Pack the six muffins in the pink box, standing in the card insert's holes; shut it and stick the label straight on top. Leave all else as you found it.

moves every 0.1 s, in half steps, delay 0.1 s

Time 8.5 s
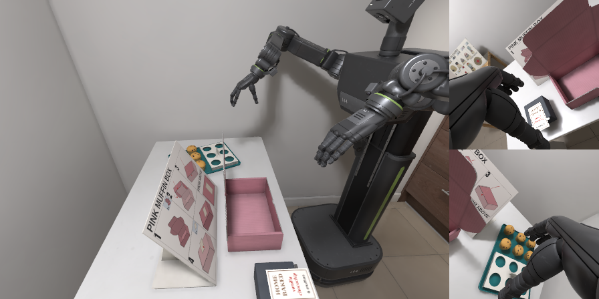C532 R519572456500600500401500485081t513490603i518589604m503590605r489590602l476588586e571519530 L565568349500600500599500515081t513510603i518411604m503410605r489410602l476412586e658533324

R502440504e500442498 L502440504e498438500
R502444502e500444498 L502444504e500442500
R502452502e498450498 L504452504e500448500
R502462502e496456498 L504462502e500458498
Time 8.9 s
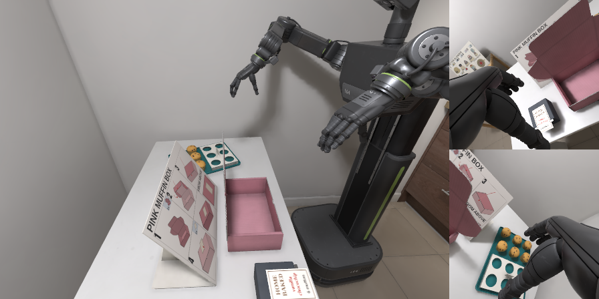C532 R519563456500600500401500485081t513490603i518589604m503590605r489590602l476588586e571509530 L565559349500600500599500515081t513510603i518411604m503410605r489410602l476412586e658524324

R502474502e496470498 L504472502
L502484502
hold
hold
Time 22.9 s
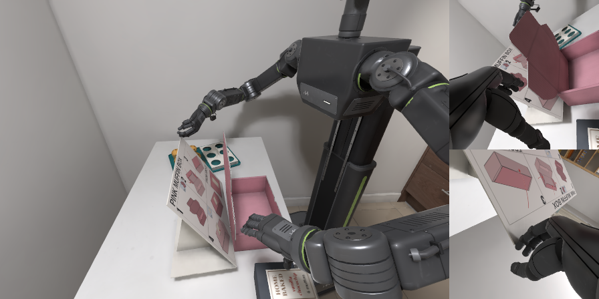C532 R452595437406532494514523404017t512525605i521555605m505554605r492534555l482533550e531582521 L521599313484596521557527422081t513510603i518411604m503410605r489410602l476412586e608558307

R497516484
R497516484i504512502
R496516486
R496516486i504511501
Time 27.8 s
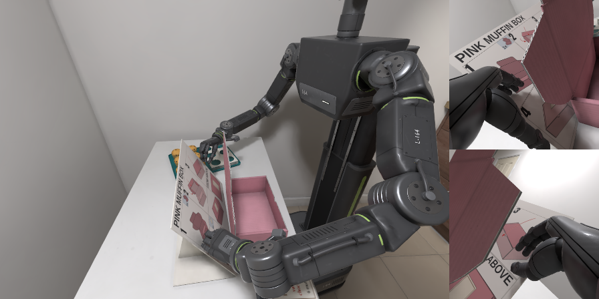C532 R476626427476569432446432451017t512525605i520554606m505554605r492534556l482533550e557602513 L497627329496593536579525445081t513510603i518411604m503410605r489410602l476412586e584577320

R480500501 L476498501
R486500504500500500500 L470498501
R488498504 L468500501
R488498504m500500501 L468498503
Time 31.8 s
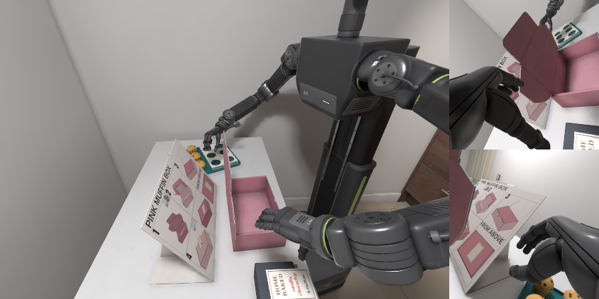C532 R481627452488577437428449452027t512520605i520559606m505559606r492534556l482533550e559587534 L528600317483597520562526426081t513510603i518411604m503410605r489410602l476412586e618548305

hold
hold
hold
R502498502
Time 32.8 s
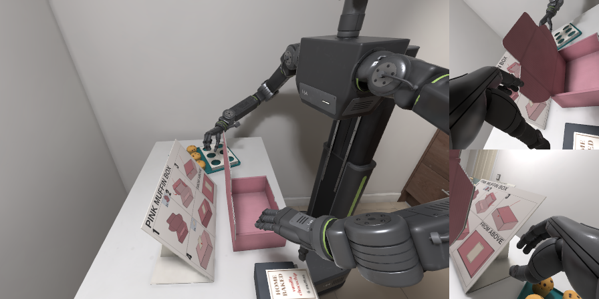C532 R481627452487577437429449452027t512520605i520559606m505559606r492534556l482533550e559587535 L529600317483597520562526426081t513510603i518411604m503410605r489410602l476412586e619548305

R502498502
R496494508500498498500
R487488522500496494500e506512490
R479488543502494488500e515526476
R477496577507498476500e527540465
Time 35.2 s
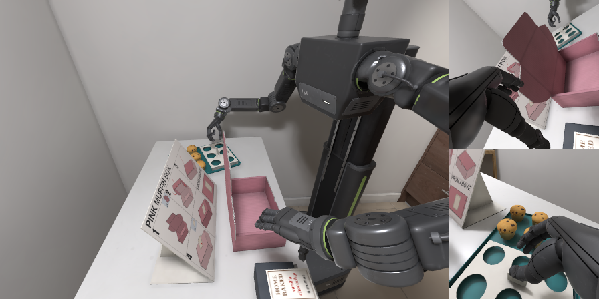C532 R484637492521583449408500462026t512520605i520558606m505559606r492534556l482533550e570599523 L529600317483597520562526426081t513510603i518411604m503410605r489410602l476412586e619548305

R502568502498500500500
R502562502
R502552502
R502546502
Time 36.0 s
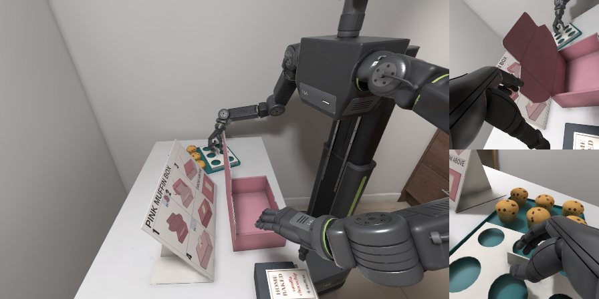C532 R484654492521582448408500462023t512522605i520557606m505557606r492534556l482533550e567602518 L529600317483597520562526426081t513510603i518411604m503410605r489410602l476412586e619548305

R500504502
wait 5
R502498502
hold
hold
Rt500506500i500494500m500494500
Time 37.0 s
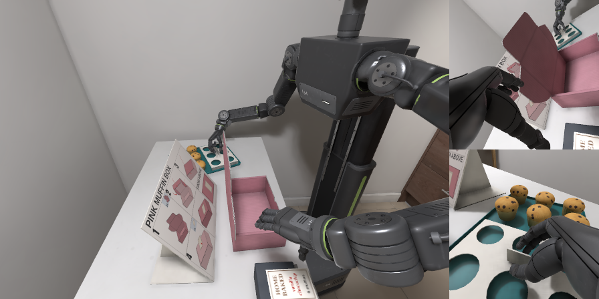C532 R484655492521583448408500462023t512522605i520557606m505557606r492534556l482533550e567602517 L529600317483597520562526426081t513510603i518411604m503410605r489410602l476412586e619548305

hold
Rt500506500i500494500m500494500
Rt500506500i500494500m500494500
Rt500506500i500494500m500494500
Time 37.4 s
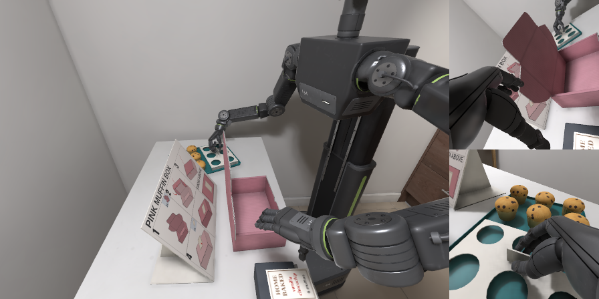C532 R484655492521583448408500462009t512529605i520550606m505550606r492534556l482533550e567602517 L529600317483597520562526426081t513510603i518411604m503410605r489410602l476412586e619548305

Rt500506499i500493499m500494499
Rt500506499i500494499m500494499
Rt500505498i499497499m500497498
Rt501511496i498496498m499496497r500500498l501500498
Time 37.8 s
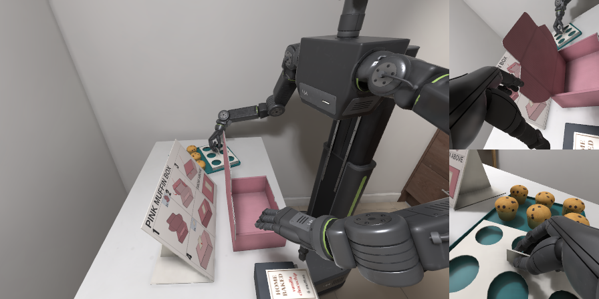C532 R484655492521583448408500462000t512533605i520544605m506544606r492534556l482533550e567602517 L529600317483597520562526426081t513510603i518411604m503410605r489410602l476412586e619548305

Rt502516493i498494497m499494496
R502486502t502515494r500500497
R502464502l501500498
R508434502t502513495i498493497r500500498
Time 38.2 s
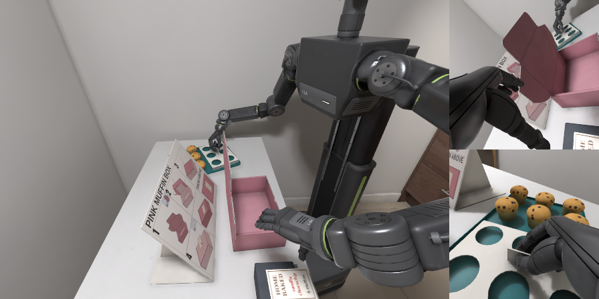C532 R484653492521583448408500462000t512535604i520544605m505545605r492534553l483533548e567601518 L529600317483597520562526426081t513510603i518411604m503410605r489410602l476412586e619548305

R520408503r500500498l500500498
R534392501
R544386499500502500500r500500498l500500498e550464558
R557398484e558464552
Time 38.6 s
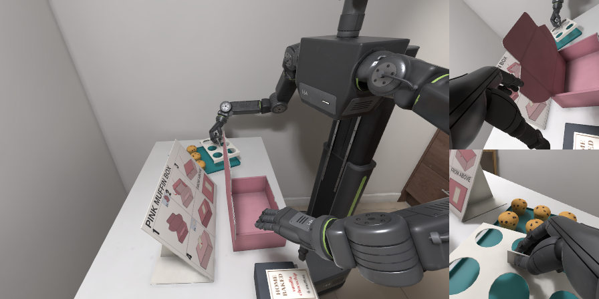C532 R488637492521583448407500462000t513534604i519544605m505545605r492533551l482533546e574598524 L529600317483597520562526426081t513510603i518411604m503410605r489410602l476412586e619548305

R569420464498506498500r500500498l500501498
R584450439498510498500
R599474419498514498500
R603488403498516500500t501513495r500501499l500501499
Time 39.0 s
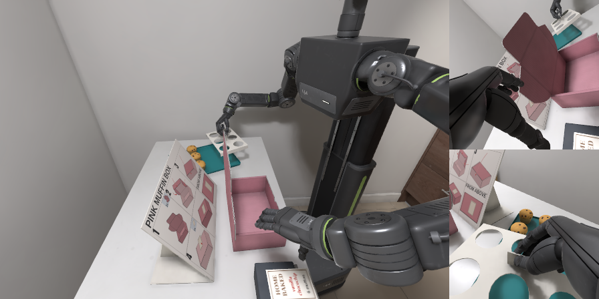C532 R500627484518583448406500467000t513534604i519544605m505545605r492533549l482534544e587595528 L529600317483597520562526426081t513510603i518411604m503410605r489410602l476412586e619548305

R602494395498518500500
R586498387498518500500e591520425
R568498380498518500500e571528408
R548498372498516500500r500501499e547530410
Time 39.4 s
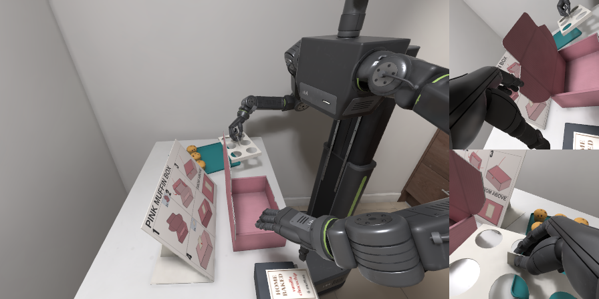C532 R515627466513583446403500477000t512534604i519544605m505545605r492534548l482535543e603598517 L529600317483597520562526426081t513510603i518411604m503410605r489410602l476412586e618548305

R533498363498516500500e518526427
R521498359500514500500e494526442
R515498356500514500500e480528445
R513498356500512500500e468530443
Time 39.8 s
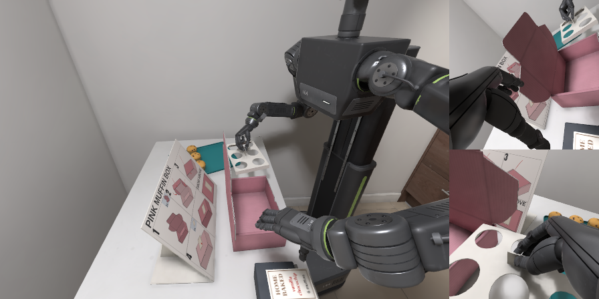C532 R519627443508583445401501486000t512534604i519544605m505545605r492535547l482535543e605603505 L529600317483597520562526426081t513510603i518411604m503410605r489410602l476412586e619548305

R511498354498512500500e458532441
R511500354e446532438
R507502354e434532440
R507504356e420530437
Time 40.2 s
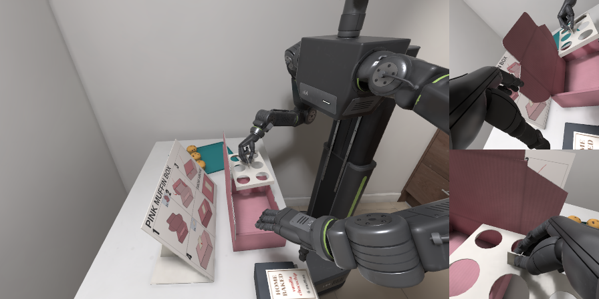C532 R521627419505583444400501491000t512534604i519544605m505545605r492535547l482535543e597608494 L529600317483597520562526426081t513510603i518411604m503410605r489410602l476412586e618548305

R505506356500500500500e410526435
R505506356e402520431
R503506356e396512426
R502506382e410504437
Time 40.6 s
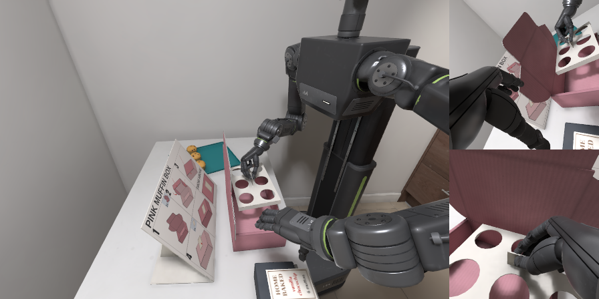C532 R522628394505583444400501492000t512534604i519544605m505545605r492535547l482535543e582612483 L529600317483597520562526426081t513510603i518411604m503410605r489410602l476412586e619548305

R502504426e441500460
R501502470500500500500
hold
hold
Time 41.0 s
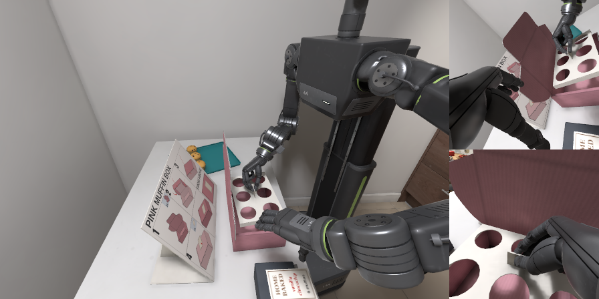C532 R522628385505583445400500492000t512534604i519544605m505545605r492535547l482535543e575612478 L529600317483597520562526426081t513510603i518411604m503410605r489410602l476412586e619548305

hold
hold
hold
hold
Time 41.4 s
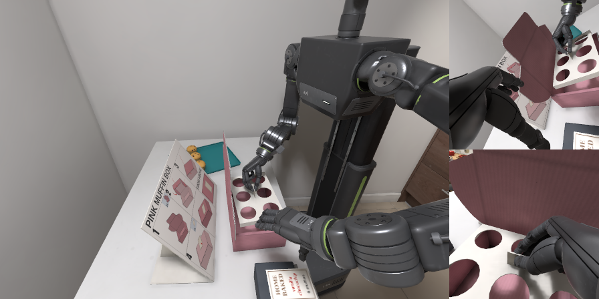C532 R522628385505583445400501492000t512534604i519544605m505545605r492535547l482535543e575612478 L529600317483597520562526426081t513510603i518411604m503410605r489410602l476412586e619548305

R500500504
hold
Rt500513495i499494498r499501500
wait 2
R496512500498506506500e494500504
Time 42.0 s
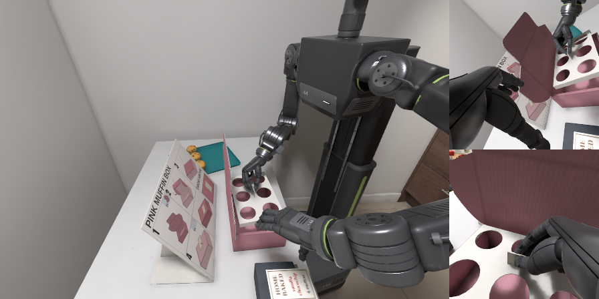C532 R521628385505583445400501492000t512534604i519544605m505545605r491536547l482535543e575612478 L529600317483597520562526426081t513510603i518411604m503410605r489410602l476412586e619548305

R490526500498512512500e492500508
R490548500498512512500e494500510
R494564502e500500508
R500578502e506500506
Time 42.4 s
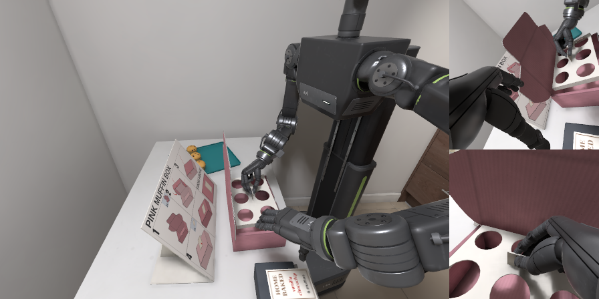C532 R520633385498583444400495497000t512534604i519544605m505545605r491536547l482535543e574612479 L529600317483597520562526426081t513510603i518411604m503410605r489410602l476412586e619548305

R502582502e506500502
R502578502
R502568504
R502554504
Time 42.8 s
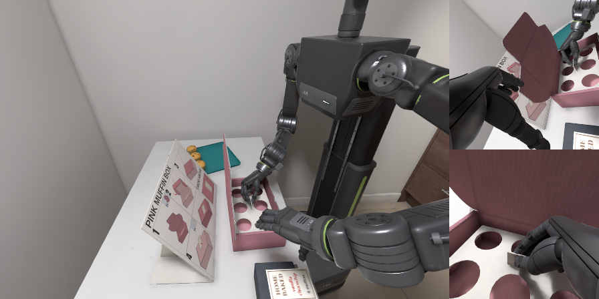C532 R520647384497583444400495498000t512534604i519544605m505545605r491536547l482535543e575612480 L529600317483597520562526426081t513510603i518411604m503410605r489410602l476412586e619548305

R502540504
R502524502
hold
hold
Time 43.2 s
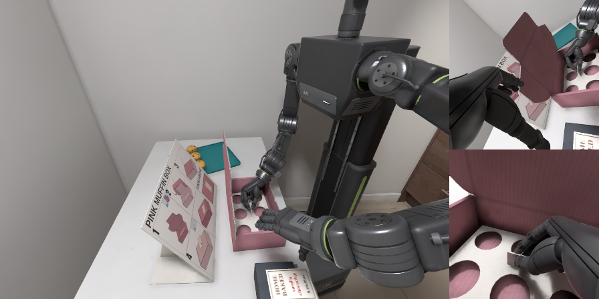C532 R520653385497582444400495498000t512534604i519544605m505545605r491536547l482535543e576612479 L529600317483597520562526426081t513510603i518411604m503410605r489410602l476412586e619548305

hold
Rt500510497i499495498m500495498
Rt500503499i500498499m500498499
Rt500499500i500501500m500501500
Rt500499500i500501500
Rt500498500i500502500m500502500
Rt500498500i500503500m500502500
Rt500494500i500506500m500506500r500499501l500500501
Rt500489500i500511500m500511500r500499504l501498502
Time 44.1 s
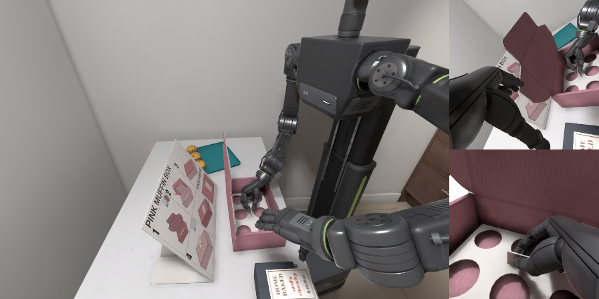C532 R520654385497583444400495498004t512531604i520547605m505548605r491536547l482535543e576612479 L529600317483597520562526426081t513510603i518411604m503410605r489410602l476412586e619548305

Rt500484500i500515500m500515500r500499503l500498504
Rt500482500i500518500m500517500r500499506l500499503
Rt500481500i500518500m500518500
Rt501481500i500518500m500518500l501500501
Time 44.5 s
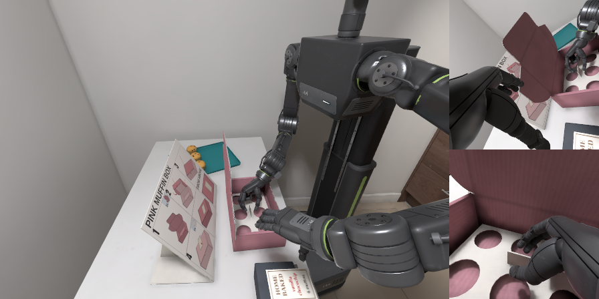C532 R520654385497583444400495498040t512513605i520566605m506566605r491534553l482533547e576612479 L529600317483597520562526426081t513510603i518411604m503410605r489410602l476412586e619548305

Rr500500502l501500501
Rl500500501
Rt500498500l500500501
Rl500500501
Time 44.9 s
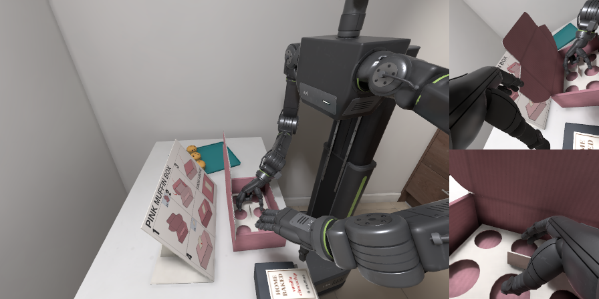C532 R520653385497583444400495498071t513498605i520581605m506581605r491534555l482533549e576612479 L529600317483597520562526426081t513510603i518411604m503410605r489410602l476412586e619548305

Rl500500501
R500496502l500500501
Rl501500501
hold
R502494502
R502474502
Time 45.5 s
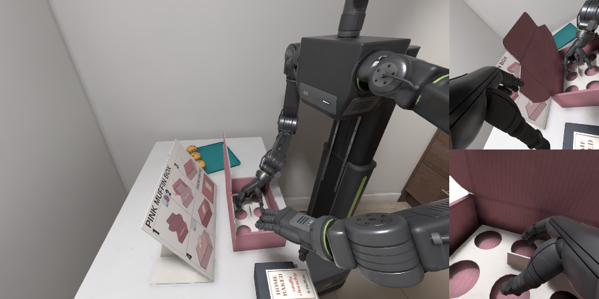C532 R520653385497583444400495498071t513498605i520581605m506581605r491534556l482533549e576612479 L529600317483597520562526426081t513510603i518411604m503410605r489410602l476412586e619548305

R502448502
R502416502e492500506
R502400508e488500508
R503406534506498502500
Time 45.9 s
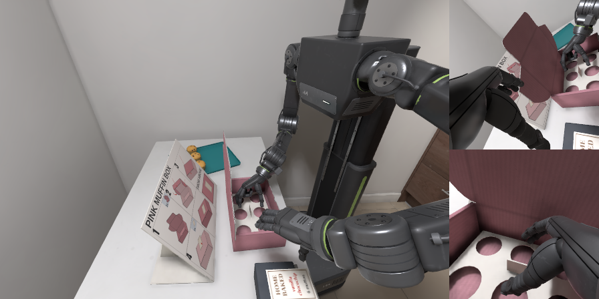C532 R520644385497583444400495498071t513498605i520581605m506581605r491534556l482533550e575612480 L529600317483597520562526426081t513510603i518411604m503410605r489410602l476412586e619548305

R502428564512496504500
R503458600520496507500
R504478624524496509500
R503492638528494509500e498484608
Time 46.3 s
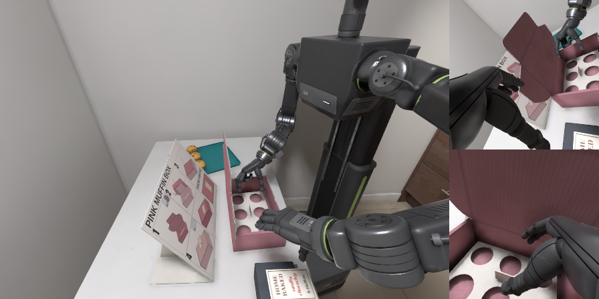C532 R520633395496586450400493496071t513498605i520581605m506581605r491534556l482533550e574611490 L529600317483597520562526426081t513510603i518411604m503410605r489410602l476412586e619548305

R505498642530494509500e496474616
R503498642530494509500e494466618
R503500640530494509500e496458616
R495500636530494507500e492452610
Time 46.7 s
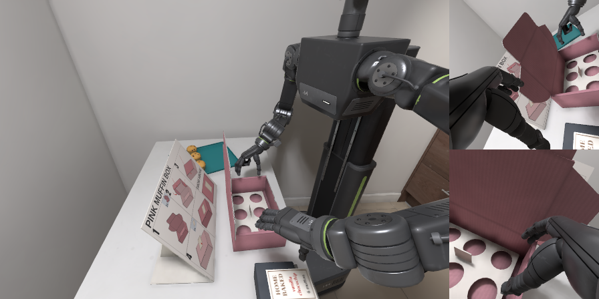C532 R520633418493593463401489491071t513498605i520581605m506581605r491534556l482533550e574606509 L529600317483597520562526426081t513510603i518411604m503410605r489410602l476412586e619548305

R484500628530494509500e487448600
R466502613530494509500e473450581
R447502598532494509500e460456561
R421504577532494509500e445468534
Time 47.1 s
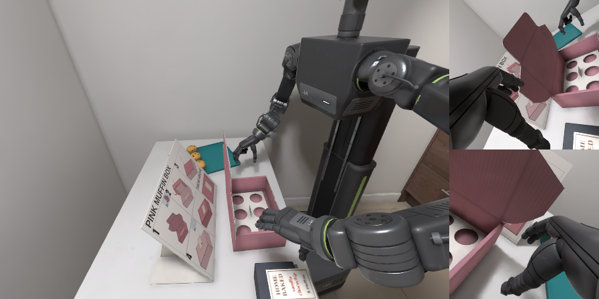C532 R517633439489597479402486485071t513498605i520581605m506581605r491534556l482533550e571598524 L529600317483597520562526426081t513510603i518411604m503410605r489410602l476412586e619548305

R400504561534494509500e434480512
R382506544534494509500e424488493
R373506536534494511500e421492479
R367506530532494511500e419494471
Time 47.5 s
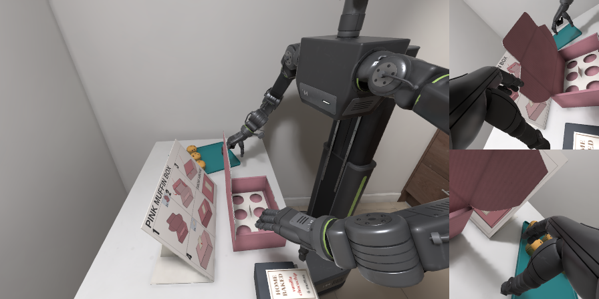C532 R503634448485599494403484480071t513498605i520581605m506581605r491534556l482533550e562596526 L529600317483597520562526426081t513510603i518411604m503410605r489410602l476412586e619548305

R363506529532494511500e421494467
R363506529530494509500e423492465
R367508534528496509500e429488466
R385520538520496507500
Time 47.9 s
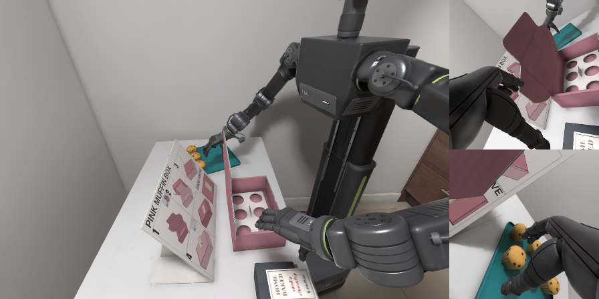C532 R478636454480597514405484473071t513498605i520581605m506581605r491534556l482533550e546594519 L529600317483597520562526426081t513510603i518411604m503410605r489410602l476412586e619548305

R409532541
R445530532
hold
R494506508500500502500
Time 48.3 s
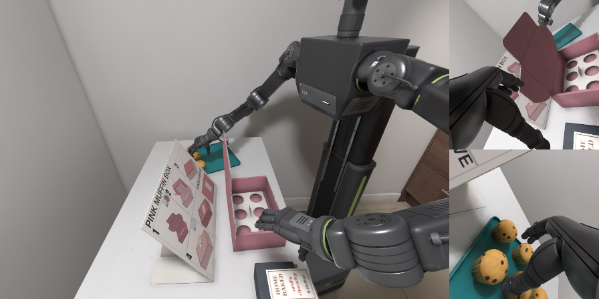C532 R463640460477595520406484470071t513498605i520581605m506581605r491534556l482533550e542593517 L529600317483597520562526426081t513510603i518411604m503410605r489410602l476412586e619548305

hold
hold
hold
hold
hold
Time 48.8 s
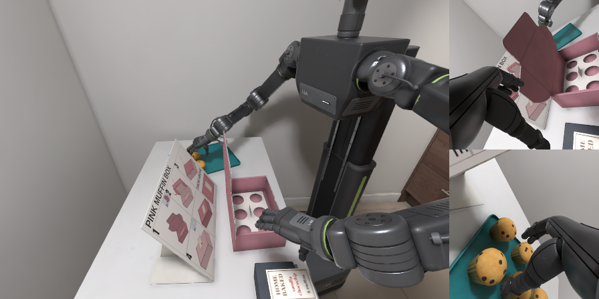C532 R463640460477595520406483470071t513498605i520581605m506581605r491534556l482533550e542593517 L529600317483597520562526426081t513510603i518411604m503410605r489410602l476412586e619548305

R502498500
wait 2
R502518502
R504540502
R504554502
R504556500
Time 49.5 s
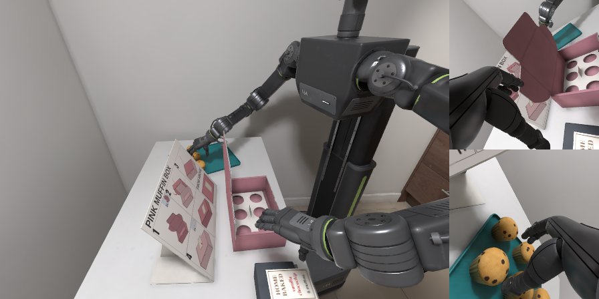C532 R463644460477595520406483470071t513498605i520581605m506581605r491534556l482533550e543594516 L529600317483597520562526426081t513510603i518411604m503410605r489410602l476412586e619548305

R502552500
R502546500
R502532502
hold
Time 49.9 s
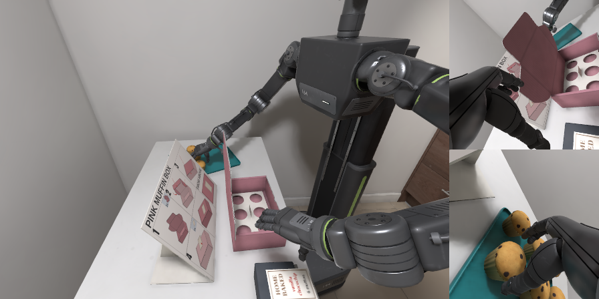C532 R463652460477595520406483470071t513498605i520581605m506581605r491534556l482533550e544596513 L529600317483597520562526426081t513510603i518411604m503410605r489410602l476412586e619548305

hold
hold
hold
Rt500505500i500495500m500494500
Rt500510500i500489500m500489500
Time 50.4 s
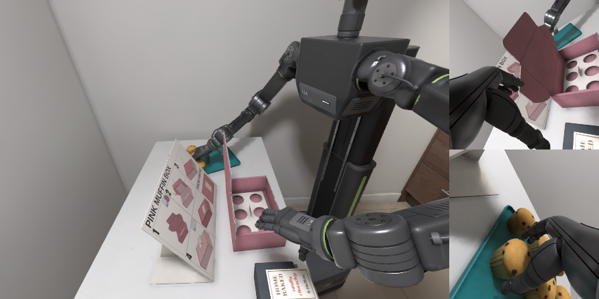C532 R463654460477595520406483470068t513499605i520580605m506579605r491534556l482533550e544597513 L529600317483597520562526426081t513510603i518411604m503410605r489410602l476412586e619548305

Rt500511500i500489500m500488500
Rt500510500i500489500m500489500
Rt500499500i500501500m499500500
Rt500505500i500499500m500499500r500500499
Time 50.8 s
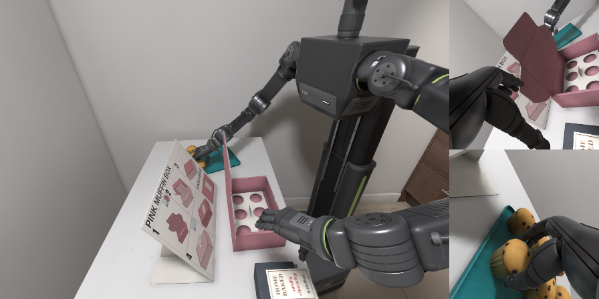C532 R463654460477595520406483470053t513505605i520570606m505570606r491534556l482533550e544597513 L529600317483597520562526426081t513510603i518411604m503410605r489410602l476412586e619548305

Rt500508500m500499499r500500497l500500498
Ri500497500m500497499
R500484502i500496500m500496500
R500456502i500495500m500495500r500500498l501500498
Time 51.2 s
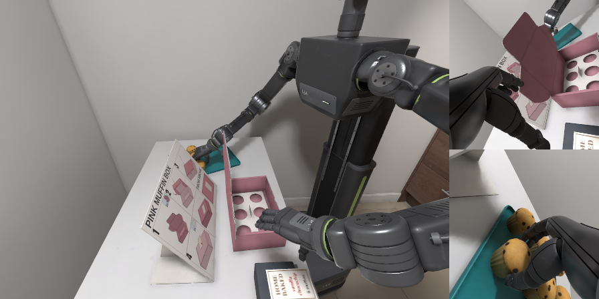C532 R463654460477595520406483470051t513507605i520571606m505570605r492534553l482533548e544597513 L529600317483597520562526426081t513510603i518411604m503410605r489410602l476412586e619548305

R500420502r500500498e485478526
R502388502t500506499i500495499m500496499r500500498l500500498e479468533
R518386493t500506499i500495499m500495499r500500498l500500498e483472529
R547408476t500506499i500495499m500495499r500500498l500501498e497486518
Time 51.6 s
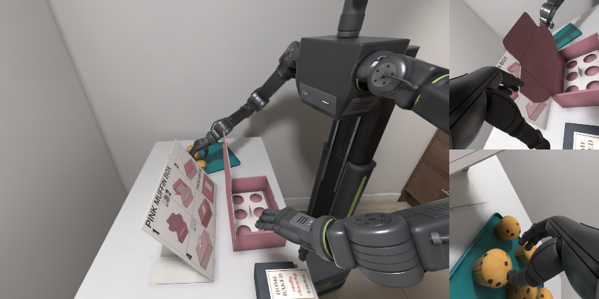C532 R463639460476595520406483470037t513515604i520564605m505564604r492534551l482533545e542593518 L529600317483597520562526426081t513510603i518411604m503410605r489410602l476412586e619548305

R563444468500498500500t500499500i500500501m500501500r500500505l500500505
R551472476t500498501i500501501m500502501r500501504
Rr500501504
Rt500499500r500500502
